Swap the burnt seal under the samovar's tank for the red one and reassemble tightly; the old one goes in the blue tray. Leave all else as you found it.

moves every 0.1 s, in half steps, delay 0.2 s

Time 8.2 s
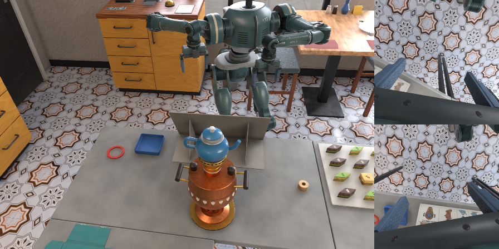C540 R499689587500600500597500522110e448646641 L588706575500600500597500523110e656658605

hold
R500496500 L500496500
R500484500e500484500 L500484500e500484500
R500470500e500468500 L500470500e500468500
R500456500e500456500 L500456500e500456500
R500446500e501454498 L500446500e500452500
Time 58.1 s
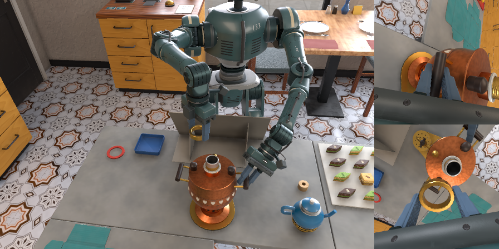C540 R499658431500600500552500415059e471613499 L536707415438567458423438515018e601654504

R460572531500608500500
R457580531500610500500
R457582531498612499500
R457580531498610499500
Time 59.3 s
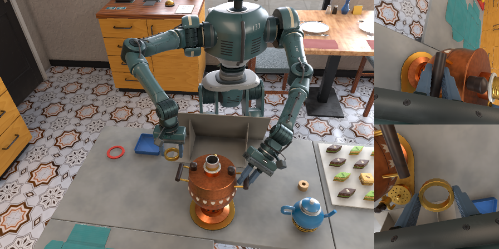C540 R474703450500600500403500524059e441625513 L536707415438567458423438515018e601654504

R460580531499610502500e476542520
R460580531500610500500e480538518
R457578531500610500500e485530514
R459578532500608500500e487534515
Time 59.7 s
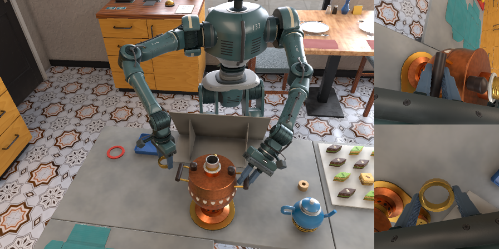C540 R465720456500600500449500586059e435634517 L536707415438567458423438515018e601654504

R462578530499604502500e488540518
R470578523499582502500
R480574515500554500500
R490562508500526500500
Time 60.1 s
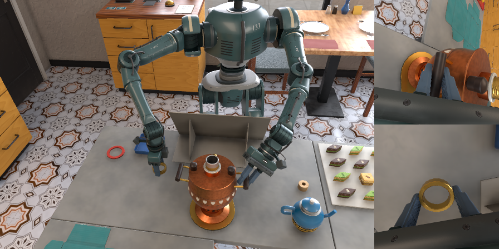C540 R457737462500600500524500597059e433641520 L536707415438567458423438515018e601654504

R499546502
R500534500
R500526500
R500516500
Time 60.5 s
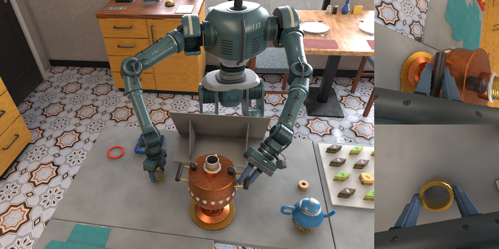C540 R454751464500600500548500588059e435648519 L536707415438567458423438515018e601654504

hold
hold
R500510500500500500515
hold
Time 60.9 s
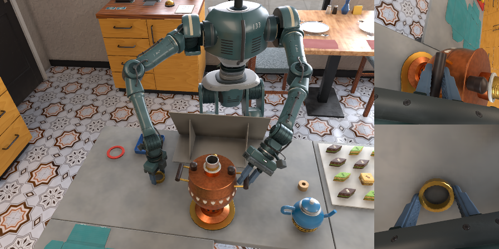C540 R454753464500600500547500588059e436650518 L536707415438567458423438515018e601654504

hold
hold
R499504497
R498482496
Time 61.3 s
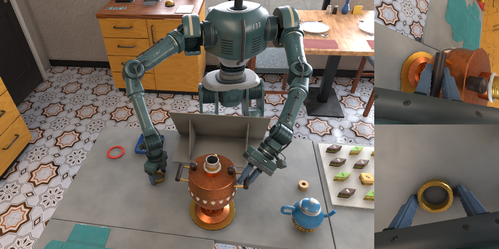C540 R454753465500600500548500588073e436650518 L536707415439567458423438515018e601654504

R501454496498498499460
R506426492493486495460
R513414485488472492460
R523414470478450490465
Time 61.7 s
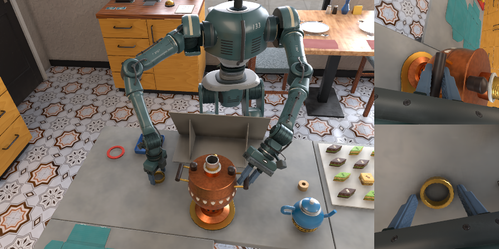C540 R454749464500600499547500588074e434648519 L536707415438567458423438515018e601654504

R533420459469432489500
R538422456461422490500
R539422454456422494500
R538422456452424499500e480484530
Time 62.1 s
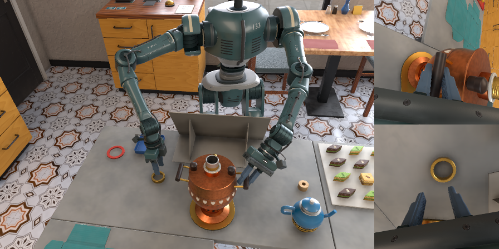C540 R458732459509599486516513598038e428641526 L536707415438567458423438515018e601654504

R536420454449426504500e484484523
R536418454448428508500
R538418456446432511500
R537422457444436515500
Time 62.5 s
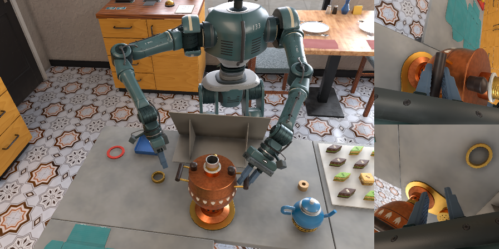C540 R466715449524589462464544582030e424638533 L536707415438567458423438515018e601654504

R532428461444444518500
R524442468453456516500
R517458478468470512500
R511478488484484506500
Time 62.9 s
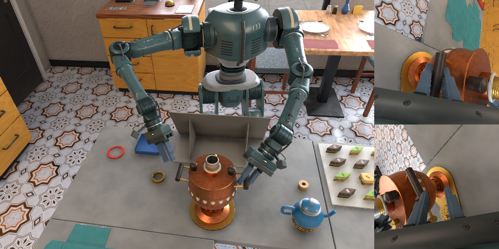C540 R473699440537574443430562535030e422637536 L536707415438567458423438515018e601654504

hold
R500500500497500501500
hold
hold
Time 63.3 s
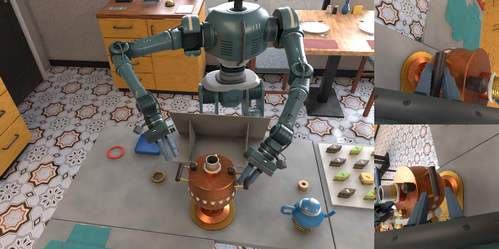C540 R476693437541567438423561515030e422637536 L536707415438567458423438515018e601654504

R510512485501500498500
R520522470
R528530463
R525532466
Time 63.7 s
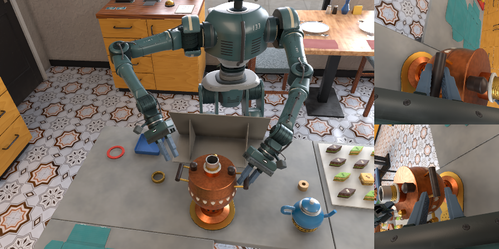C540 R476694436541567438423562515030e422638535 L536707415438567458423438515018e601654504

R521532469
R520532470
R519530472
R516526477
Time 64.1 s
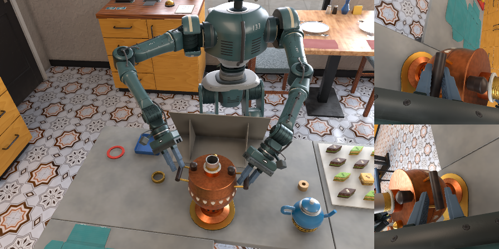C540 R481700429541567438423562515030e428640527 L536707415438567458423438515018e601654504

R507516486
R503506495
hold
R504504498502500501470
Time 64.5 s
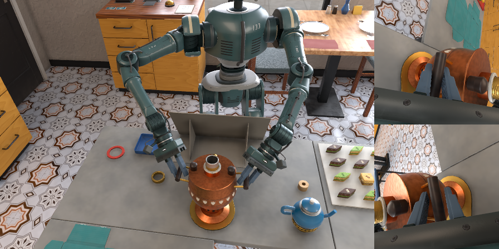C540 R484705424541567438423562515030e431642522 L536707415439567458423438515018e601654504

hold
hold
hold
R503500499
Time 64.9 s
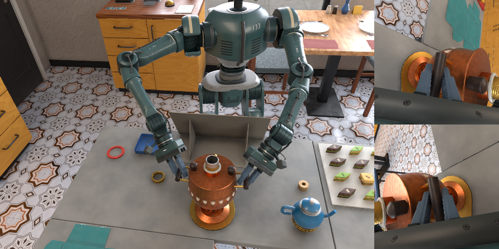C540 R484705424541567438423562516018e432642521 L536707415438567458423438515018e601654504

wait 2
R500482500 L500482500
R500462500e495478504 L500462500
R500444500 L500444500
R502440501 L501440503
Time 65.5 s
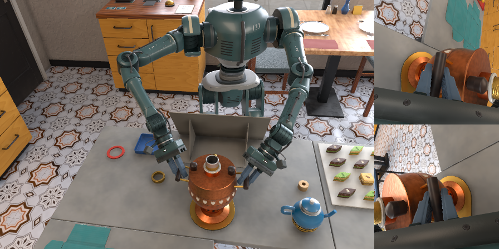C540 R484705424541567438423562516018e432642521 L536707415439567458423438515018e602654504

R499440502 L502440501
R500440500 L500440500
R500438500 L502440501e513462495
R500434500 L501436503
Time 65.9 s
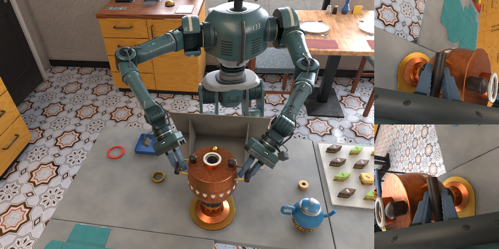C540 R484694424541567438423561516018e430637523 L536696415439567458422439515018e606647503

R500426500 L501426503
R499418502 L501416503
R499410502e497466508 L501412503
R500410500 L501410503
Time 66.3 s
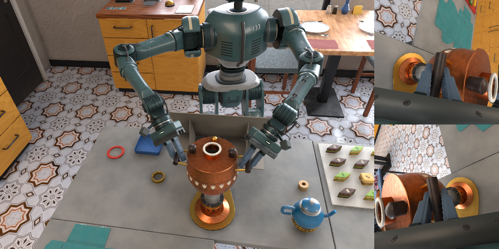C540 R484682424541567439423561515018e429634524 L536683415439567458422438514018e608640502

R501408498 L502410501
R500412500 L501414503
R498414499498502499500 L501414503e488458504
R497420501 L501422503e485458507
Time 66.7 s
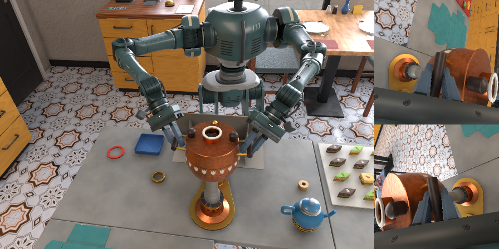C540 R484664424541567439422561515018e429628525 L536666415439567458422439514018e608630503

R498436499 L501436503
R498452499 L502454504
R498474499 L502474504
R500488500
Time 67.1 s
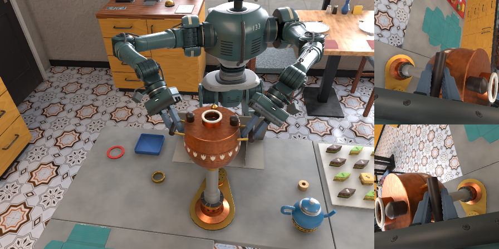C540 R484649424541567438422561515018e430624525 L536650415439567458423438515018e605623504

hold
hold
B500499499
B500495497
R497496501 B500490494
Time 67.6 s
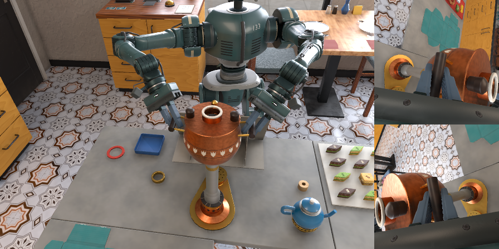C540 R484646424541567438422561515018e431623525 L536647414439567458422438514018e604621504

B499485491
B499480488
L499496504 B499476486
B499472483
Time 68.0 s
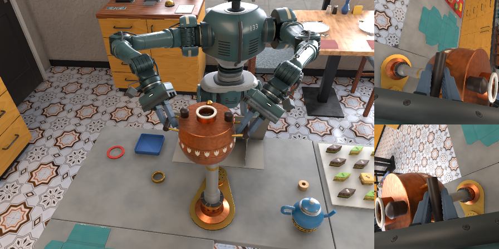C540 R479646425540567438423561516018e426623526 L530648414438567459423438516018e600621503

B498469481
B498466479
B498464478
B498462477
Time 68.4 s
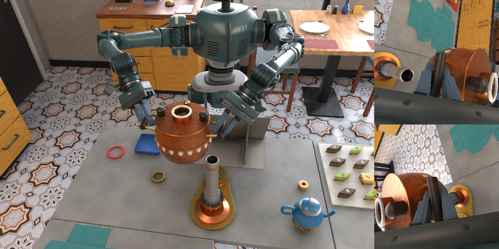C540 R460646428537567436423561520018e412623532 L511648415436567462424438519018e584621500

B498462477
B498461477
B498462477
B498464478
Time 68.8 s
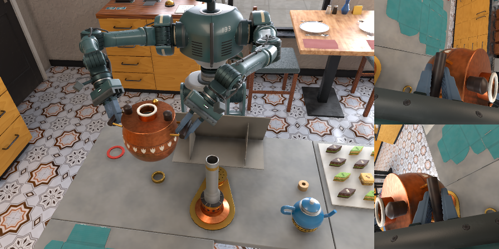C540 R433646434533567434425561525018e393623540 L484648418434567466425438524018e563621498

B498466479
B498469481
B498472483
B499475486
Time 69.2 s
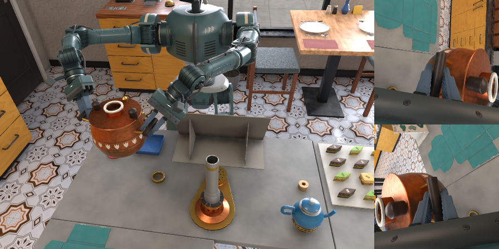C540 R408646441529567432427561529018e375623550 L457648422432567470427438529018e542621497

B499480488
B499485491
B499490493
hold
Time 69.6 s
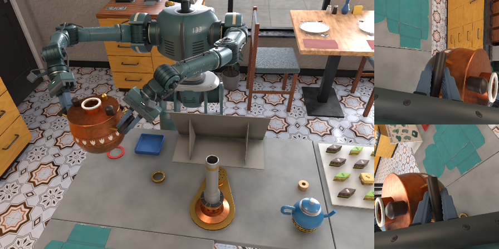C540 R391646447526567430428561533018e363623558 L440648426431567473428439532018e527621497

hold
hold
hold
hold
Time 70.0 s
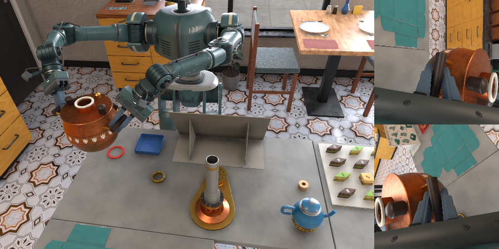C540 R387646449525567430428561533018e360623560 L435648427430567474428438533018e523621497

R501516503500498500500 L505514506500498500500
R506538502500494500500 L510538510499496502500
R509564501500490500500 L517562514500492500500
R510576500500488500500 L519574518500490500500
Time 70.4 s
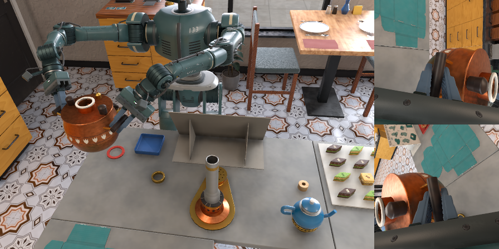C540 R387647449525567430428561533018e360623560 L436648427431567473428439533018e525622497

R512586501500488500500 L520584521500490500500e547514491
R512588501502488501500 L519588522502490501500e538512494
R513592502503486499500 L520592524502488501500e528510495
R512592501502486501500 L520590524500488500500e519508496
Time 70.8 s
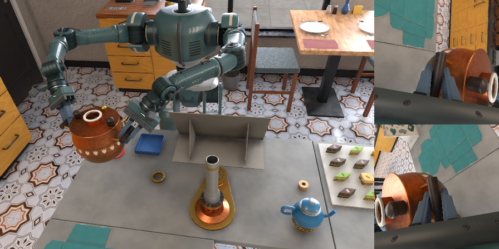C540 R389663448531566432426562527018e359629559 L439664430433567468426439528018e535625494

R514592500500488500500 L519590522500490500500e510504500
R512592501502488501500 L517590521500490500500
R512590501502490501500 L514590522502490501500e489514498
R509590501502490501500 L512590521502492501500e498538496
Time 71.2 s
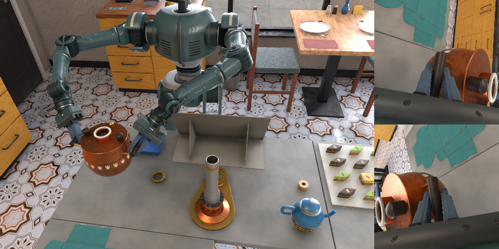C540 R392683448537567435424562520018e360637557 L443685434436566461424438520018e539627493

R509592501500492500500 L512590518503494499500e503560495
R509590501500494500500 L509588516500494500500
R507578500501494503500 L508578513500496500500
R506566502 L505566511500496500500
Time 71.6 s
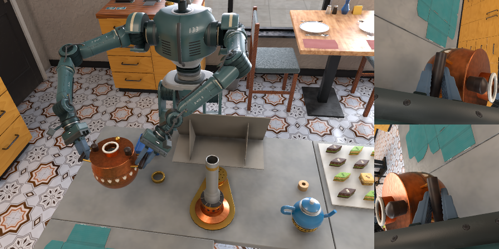C540 R393703447542567438423562514018e363647553 L445704437439567458423438515018e538634493

R503556502 L503556507
R503552502500500500500 L501552506
R502540501 L501538503
R502528501 L499528504
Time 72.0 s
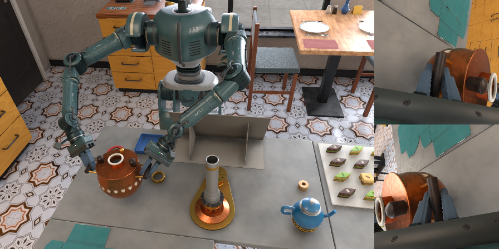C540 R394718447543567440422561512018e366655550 L447720439440566456422438513018e538647493

R502520501 L498520503
R502518501 L499518502
R502510501 L499510502
hold
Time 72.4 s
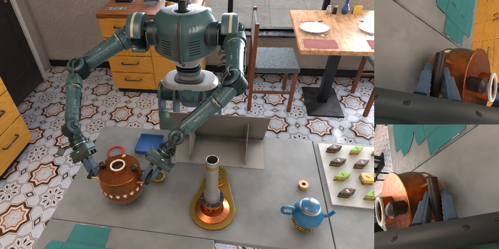C540 R394726447544567440422562512018e368660549 L447728439440566455422438513018e536653495

hold
R502508501502500501512 L499508502501500498512
hold
hold
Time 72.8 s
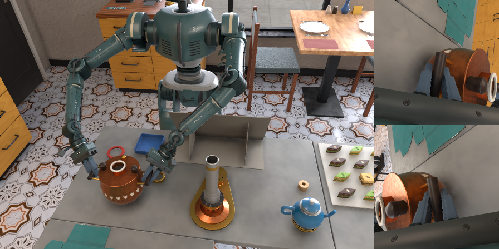C540 R394727447543567440422562512018e369661549 L447729439440566455422438513018e535653495

hold
R503498502 L495498507
R498488511 L509484516502500501500
R489474524 L525466527502500501540
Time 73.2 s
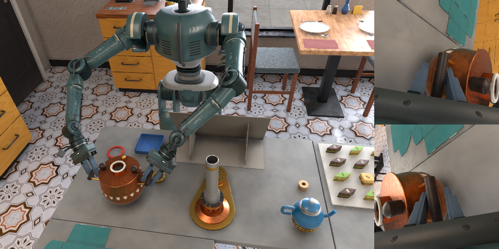C540 R394728447543567440422561513029e369661549 L447730438441567455422439512029e535653495

R478460536 L545452533501498498540
R469456542 L559452531500492493540
R473462535 L567466512500480483540
R479472527 L573484492498468472540
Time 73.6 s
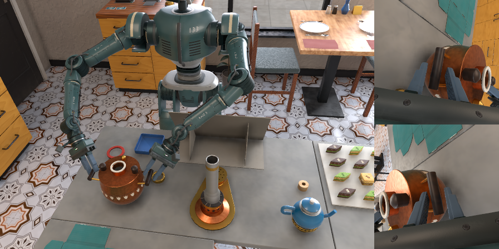C540 R391723451543567440422561513030e365657553 L452723443441567455422439512039e545651494

R490486515 L578496478496458463540
L581500473497452459540
L584500473495450458500
L586498474494450459500
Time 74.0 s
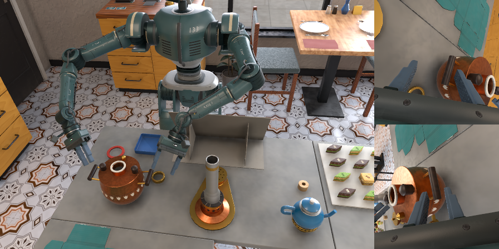C540 R387717457543567440422561513030e361653560 L466718443463574444412453496075e552646493

L585496476491452460500e453488497
L585496478491452460500e448494498
L582494479489452459500
L578492481488454460500
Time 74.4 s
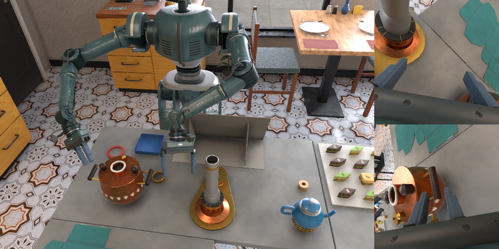C540 R387717457543567440422561513030e361653560 L483717437506576435409478466106e544643493

L563492485491462467500
L547494491494472477500
L527496496496484488500
hold
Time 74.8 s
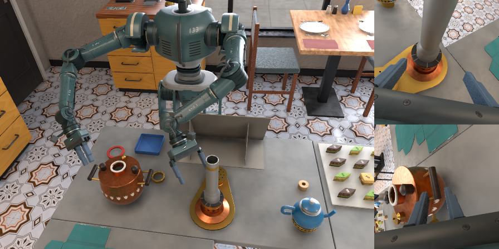C540 R387717457543567440422561513030e361653560 L498716433544564437420497440106e535645493

hold
hold
L511520491
L522540479
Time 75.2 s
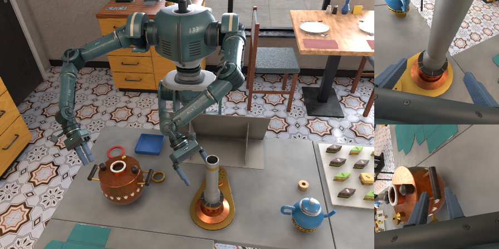C540 R387717457543567440422561513030e361653560 L502715433552560440425500434106e533646494

L532554471499500497500
L533558469
L532552471
L528542473
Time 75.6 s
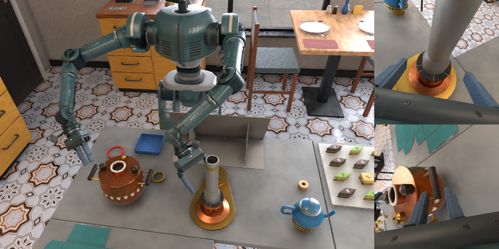C540 R387717457543567440422561513030e361653560 L507724428553560440425501434106e532651494

L523534474
L519530479
L512518486
hold
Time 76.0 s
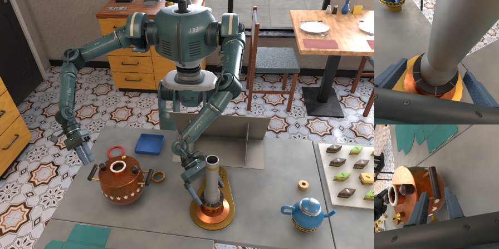C540 R387717457543567440422561513030e361653560 L512732422553560440425501434106e531658496

hold
L500498500500502500464
hold
hold
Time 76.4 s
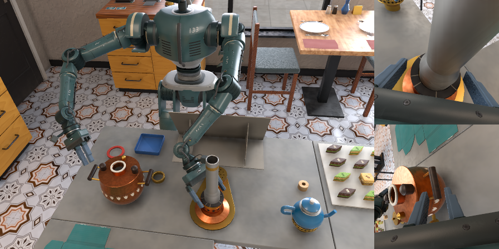C540 R387717457543567440422561513030e361653560 L513734421553560440424500435106e531660497

hold
hold
hold
hold
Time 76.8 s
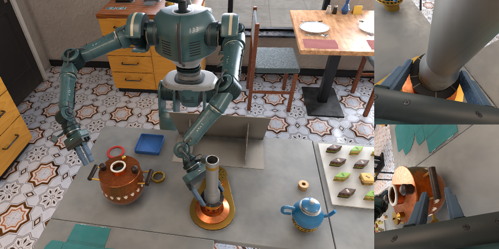C540 R387717457543567440422561513030e361653560 L513734421552560439424500435086e531660497

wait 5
R491504520497490505540 L502474501e508474491
R478510543494478508540 L502444501
R465518568489468512540 L503412499
R458524585485460514540 L502396501
R453526596484454516540 L500384500
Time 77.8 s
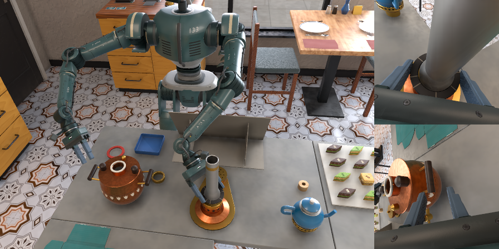C540 R384718463546567442419558503043e359654563 L513726421552560439424500435086e533655495

R448526600481450516540 L500384500e525420493
R449528603480448515540 L498384499500498500500
R448530605478448514500 L498384499
R448530605478450511500 L500388500
